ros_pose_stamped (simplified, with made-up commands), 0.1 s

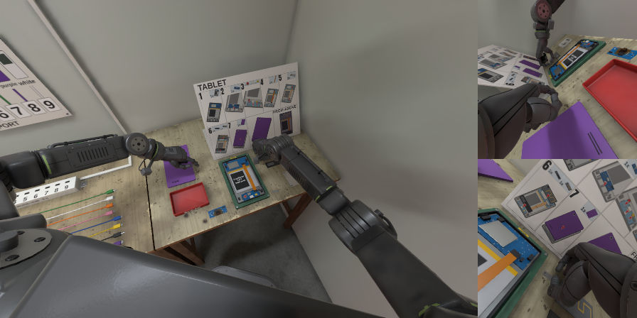R 593 45 13, 4 3 -100, 81 58 5, 2, tips 15 29 90, 15 50 92, 5 37 62, -8 34 55, -18 33 50. L 448 308 47, 1 -4 -100, -60 80 -4, 0, tips 27 -65 80, 24 -92 102, 4 -34 54, -8 -32 50, -19 -31 46. Base. Head 13 54. Camera 125 18 641, 57 13 -81, 22 -97 0
right_pose: {position: {x: 0.5934, y: 0.0452, z: 0.0130}, orientation: {x: 0.456, y: 0.890, z: 0.023, w: 0.011}}
right_gripper: {position: 0.0024}
right_thumb: {thumb_x: 0.0148, thumb_y: 0.0287, thumb_z: 0.0903}
right_index: {index_x: 0.0154, index_y: 0.0505, index_z: 0.0917}
right_middle: {middle_x: 0.0054, middle_y: 0.0369, middle_z: 0.0622}
right_ring: {ring_x: -0.0085, ring_y: 0.0341, ring_z: 0.0553}
right_little: {little_x: -0.0179, little_y: 0.0327, little_z: 0.0503}
left_pose: {position: {x: 0.4483, y: 0.3077, z: 0.0471}, orientation: {x: 0.314, y: -0.949, z: 0.022, w: 0.002}}
left_gripper: {position: 0.0000}
left_thumb: {thumb_x: 0.0272, thumb_y: -0.0652, thumb_z: 0.0796}
left_index: {index_x: 0.0241, index_y: -0.0923, index_z: 0.1019}
left_middle: {middle_x: 0.0043, middle_y: -0.0342, middle_z: 0.0536}
left_ring: {ring_x: -0.0084, ring_y: -0.0319, ring_z: 0.0497}
left_little: {little_x: -0.0185, little_y: -0.0311, little_z: 0.0464}
base: {forward: 0.0000, left: 0.0000, turn_left: 0.000}
head: {pan: 0.225, tilt: 0.950}

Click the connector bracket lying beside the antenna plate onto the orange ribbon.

right_pose: {position: {x: 0.5934, y: 0.0451, z: 0.0126}, orientation: {x: 0.456, y: 0.889, z: 0.023, w: 0.011}}
right_gripper: {position: 0.0022}
right_thumb: {thumb_x: 0.0148, thumb_y: 0.0285, thumb_z: 0.0904}
right_index: {index_x: 0.0155, index_y: 0.0504, index_z: 0.0917}
right_middle: {middle_x: 0.0052, middle_y: 0.0369, middle_z: 0.0626}
right_ring: {ring_x: -0.0085, ring_y: 0.0334, ring_z: 0.0556}
right_little: {little_x: -0.0177, little_y: 0.0326, little_z: 0.0505}
left_pose: {position: {x: 0.4718, y: 0.3461, z: 0.0410}, orientation: {x: 0.294, y: -0.956, z: 0.006, w: 0.012}}
left_thumb: {thumb_x: 0.0271, thumb_y: -0.0652, thumb_z: 0.0796}
left_index: {index_x: 0.0241, index_y: -0.0917, index_z: 0.1017}
left_middle: {middle_x: 0.0042, middle_y: -0.0342, middle_z: 0.0535}
left_ring: {ring_x: -0.0084, ring_y: -0.0315, ring_z: 0.0499}
left_little: {little_x: -0.0184, little_y: -0.0311, little_z: 0.0463}
base: {forward: 0.0001, left: 0.0001, turn_left: 0.000}
